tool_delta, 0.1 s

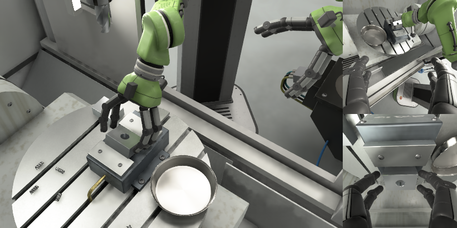R -99 645 457, -34 82 -46, 81 1 -59, 80, tips 18 -49 147, 18 47 147, -18 47 147, -18 -47 147. L 224 488 535, -72 69 1, -34 -36 87, 126, tips 18 74 147, 18 -74 147, -18 -74 147, -18 74 147. Camera 742, 1 78 63, 100 -1 0

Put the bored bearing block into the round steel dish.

R503500507500500500503t500499499i500504499m500504499r500496499 L500500500500500500500
